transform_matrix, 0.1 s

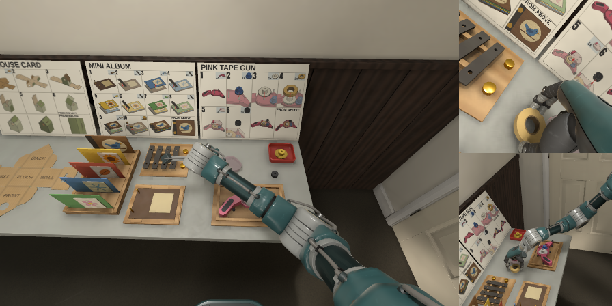R 571 92 27, -1 0 -100, 100 -2 -1, 47, tips 15 15 124, 24 77 126, 6 77 125, -10 41 58, -21 40 53. Base. Head 0 52. Camera 129 -1 684, 61 0 -79, 0 -100 0
matrix: 0.021 1.000 -0.006 0.571 1.000 -0.021 0.002 0.092 0.002 -0.006 -1.000 0.027; gripper: 0.047; thumb: 0.015 0.015 0.124; index: 0.024 0.077 0.126; middle: 0.006 0.077 0.125; ring: -0.010 0.041 0.058; little: -0.021 0.040 0.053
base: 0.000 0.000 0.000
head: 0.000 0.906

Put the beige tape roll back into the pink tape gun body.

matrix: 0.021 1.000 -0.007 0.561 1.000 -0.021 0.002 0.078 0.002 -0.008 -1.000 0.062; gripper: 0.032; thumb: 0.016 0.026 0.123; index: 0.023 0.071 0.125; middle: 0.006 0.071 0.124; ring: -0.010 0.042 0.056; little: -0.021 0.041 0.052
